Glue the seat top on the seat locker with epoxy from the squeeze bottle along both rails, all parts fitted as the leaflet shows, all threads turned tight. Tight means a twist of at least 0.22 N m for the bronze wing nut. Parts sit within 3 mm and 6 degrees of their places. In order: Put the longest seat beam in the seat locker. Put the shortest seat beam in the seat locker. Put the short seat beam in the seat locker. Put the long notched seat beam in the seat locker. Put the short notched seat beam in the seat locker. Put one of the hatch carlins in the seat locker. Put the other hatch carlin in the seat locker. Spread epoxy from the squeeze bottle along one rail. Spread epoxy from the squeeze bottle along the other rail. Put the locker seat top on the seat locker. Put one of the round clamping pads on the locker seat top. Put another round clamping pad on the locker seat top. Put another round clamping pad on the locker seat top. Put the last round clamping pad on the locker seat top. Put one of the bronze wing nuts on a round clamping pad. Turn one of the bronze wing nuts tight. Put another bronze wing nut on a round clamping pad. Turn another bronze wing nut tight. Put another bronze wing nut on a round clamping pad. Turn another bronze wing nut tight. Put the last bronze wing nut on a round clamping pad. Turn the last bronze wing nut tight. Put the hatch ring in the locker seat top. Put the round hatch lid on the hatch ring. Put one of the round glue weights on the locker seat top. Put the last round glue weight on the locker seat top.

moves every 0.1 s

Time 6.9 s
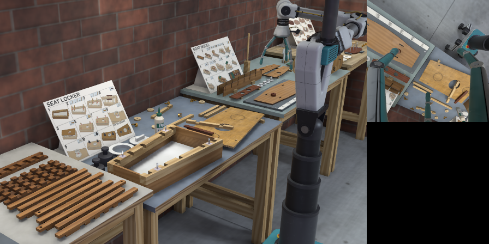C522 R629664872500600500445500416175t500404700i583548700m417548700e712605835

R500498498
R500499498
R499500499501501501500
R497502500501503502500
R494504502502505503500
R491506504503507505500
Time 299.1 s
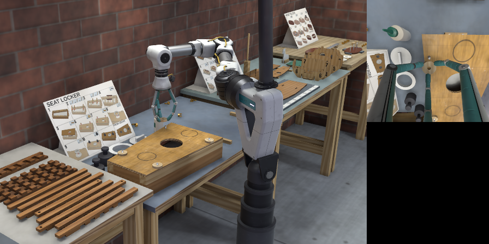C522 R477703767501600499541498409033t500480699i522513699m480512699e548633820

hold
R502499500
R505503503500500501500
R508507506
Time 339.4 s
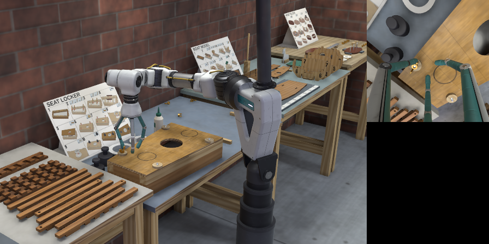C522 R449710701499600500594501466052t500461701i525514699m474515699e473658783

R515499493t500528494
R502498499500500500500
R501498499500499499500t500530493
hold
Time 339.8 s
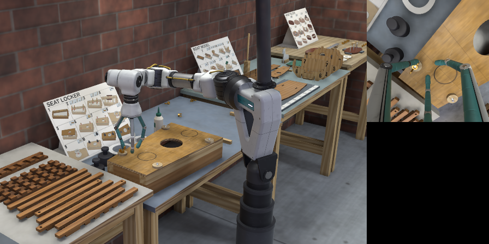C522 R448710701499600501594502465049t500466700i525514699m474515699e473658783

R504498497
hold
hold
R504498496499498499500
R501497496
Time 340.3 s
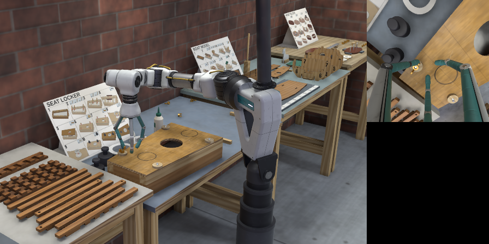C522 R448710701499600501594501466048t500468700i525514699m474515699e473658783

R498492496499498498500
R498485495
R499474495
R502462497
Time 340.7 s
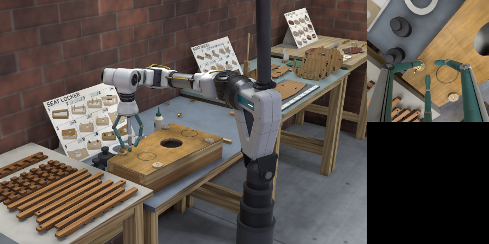C522 R446708701501600500594499466043t500474699i525514699m474515699e472658782

R507452508500498500500e504479508
R510449524500497500500t500491503e515475522
R516457549500497500500t500483505
R524469569500496500500t500484504
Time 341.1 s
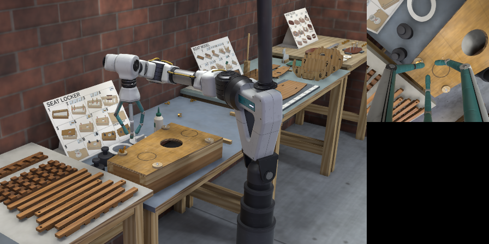C522 R449694706501600500595499469040t500479698i525514699m474515699e474651786

R529482584500495500500m501500500
R531491590500495500500m501499500
R532495591500495500500
R532497591500495499500
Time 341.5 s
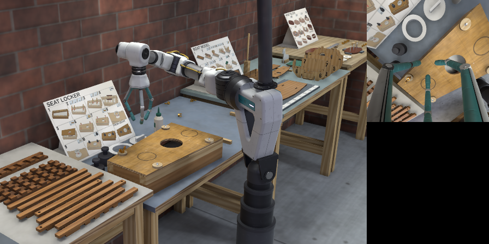C522 R457690733500600499596499473044t500472699i525514699m475514699e497648806

R533497591501495499500e602487546
R533498591501495499500e604485536
R533499591501495500500t500504499i495497499m506497499e608474525
R533499591500495500500t500501500i499500500m501500500e609459513
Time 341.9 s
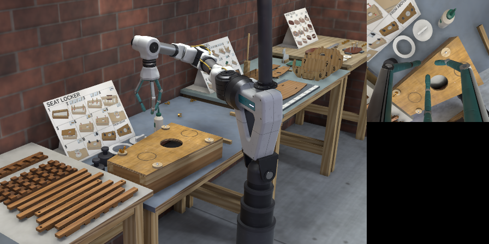C522 R466690761501600499598499478042t500473699i524513699m477513699e528643819

R533498591501495500500e603455503
R532496591501495501500
R532497592501495501500
R532498592501495500500
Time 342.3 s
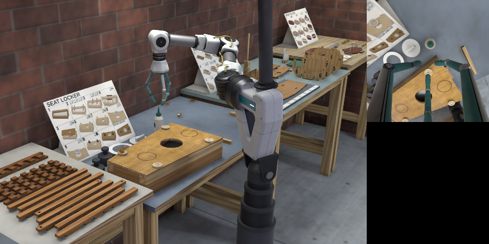C522 R475689789501600499599499484042t500473699i524514699m477514699e558632820

R532499593501495500500e550501492
R532499592501495500500e540505493
R532500592501495500500t500504499i495497499m506497499e531507494
R532502592501495500500t500501500i500500501m500499500e523506495
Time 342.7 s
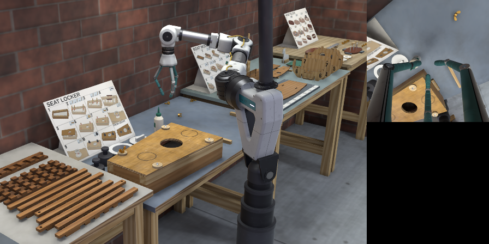C522 R484689818501600499599499489039t500474699i523513699m478513699e572632817

R532510590501495500500t500504499i496497499m505497499e515507497
R531520588501495500500t500498501i502501501m497501501e509510499
R529534582501494500500e503515502
R527548575501494500500e498520504
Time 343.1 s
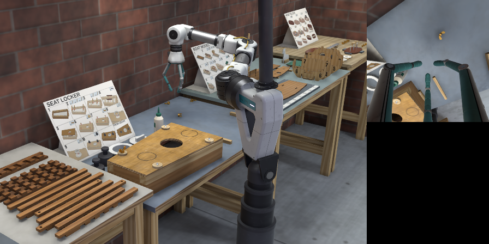C522 R494694846501600498600499494039t500474699i522513699m478513700e577635816

R523562565502494500500m499501500e495526505
R520571556502495500500e491531506
R516574547502495500500e489534506
R514571539e488533505
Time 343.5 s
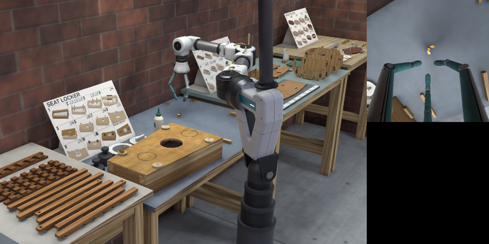C522 R500715865501600499600499500040t500473700i523513700m477513700e576643818

R509558526501497500500e488528504
R506543514
R502524505
R501511501
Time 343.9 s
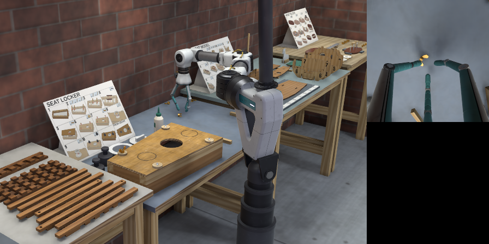C522 R502731872501600499600499502041t500473700i523513700m477513700e574650818

R500503499
hold
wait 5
R499498499
hold
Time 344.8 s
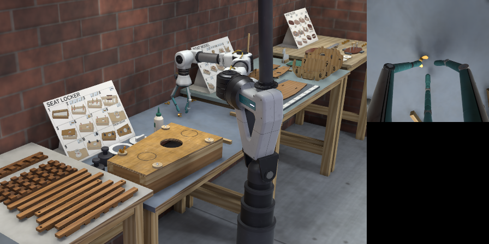C522 R502732872501600499600499502041t500473700i523513700m477513700e574650818

hold
hold
hold
R500503499501500501500
R500508499
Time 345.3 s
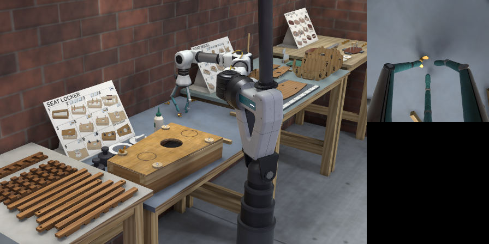C522 R502732872501600500600499502041t500473700i523513700m477513700e574650818

R500510499
R499509499
R496506499
R492504499
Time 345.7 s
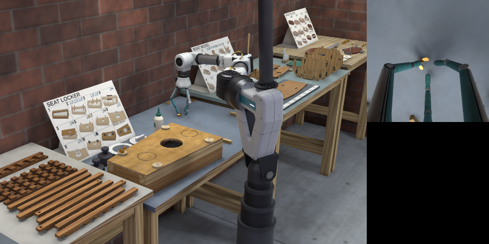C522 R501735872500600500600500502040t500474699i523513700m477513700e574651818

R490504499
R490505499
R491506499
R493506498
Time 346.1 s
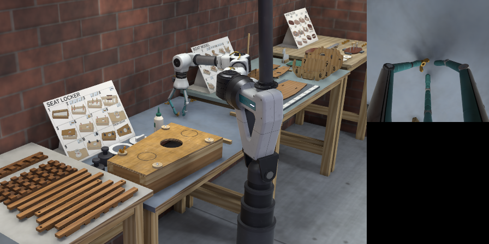C522 R498737873500600500600500502041t500473700i523513700m477513700e571652819

R492504498
R491500498
R492497498
hold
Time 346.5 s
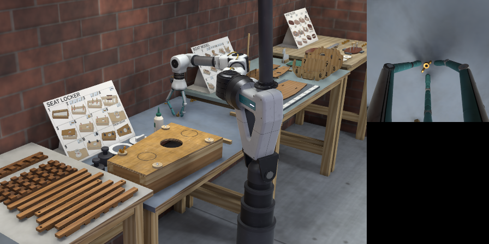C522 R496737872500600500600500502041t500473700i523513700m477513700e569652820

hold
hold
hold
R498502500500510501500t500503499i497498499m503498499
R496505501500518501500t500505498i494497498m506496498e491509501
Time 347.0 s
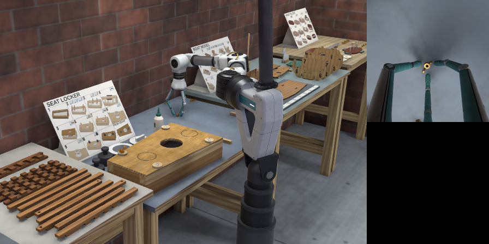C522 R495737872500600500600500498037t500475699i521512699m479512699e569652820

R496506501500518501500t500505500i496498500m504498500
Rt500502500i497498500m503499500
Rt500499501i501500501m499501501
Rt500501500i498499500m501499500
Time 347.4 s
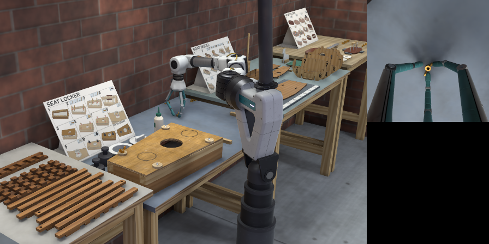C522 R494739873499600500599501485030t500478699i518510699m482511699e568654820

Rt500504499i496498499m504497499
Rt500504500i496498500m503498500
Rt500503501i497498501m503498501
Rt500502501i498499501m502499501
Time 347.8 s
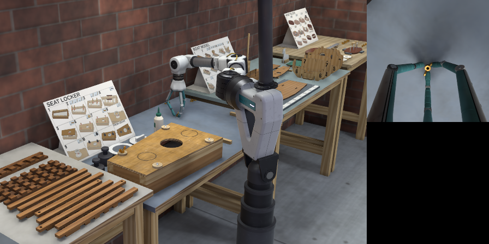C522 R494739873499600500599501485021t500482699i514508700m485508699e568654820

Rt500504500i496498500m504498500
Rt500505500i495497500m505497500
Rt500505500i496497500
Rt500499500i500499500m501500500
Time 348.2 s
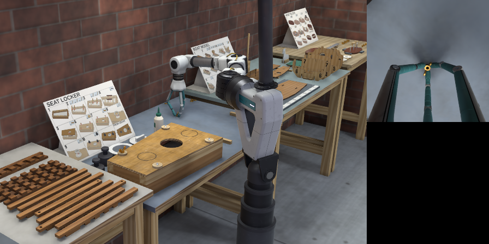C522 R494739873499600500599501485014t500486700i511506700m488507700e568654820

Rt500504498i495497497m505497497
Ri494497497
hold
Ri495498499m505496499
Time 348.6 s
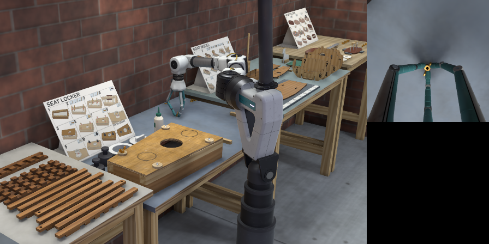C522 R494739873499600500599501485013t500486699i510506699m489507699e568654820

Rt500504499
hold
hold
R500490498
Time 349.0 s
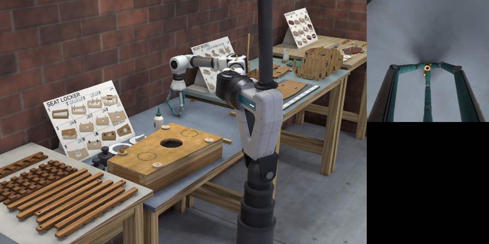C522 R494739873499600500599501485013t500486699i510506699m489507700e568654820

R500479497500499500500
R500462492500493500500
R499448484500486500500e503482500
R498435472500474500500e508477498
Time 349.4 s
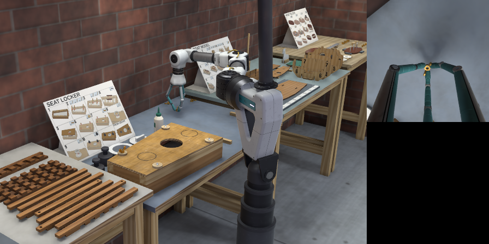C522 R494728870499600500600501493013t500486699i510506699m489507700e569650820

R497427462500464499500e510475497
R496423452501456499500e511473496
R495425445501452499500e509475496
R494435436500450499500e508481496
